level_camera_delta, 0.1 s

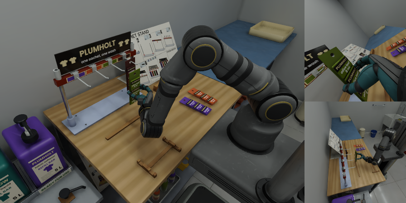R -50 464 649, -74 0 67, 67 0 74, 53, tips 13 5 104, 17 71 105, 4 71 105. Base. Camera 628, 3 63 78, 100 -4 0

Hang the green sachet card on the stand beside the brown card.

R495500503500500500485t501513499i501491500m500496500 B500500500
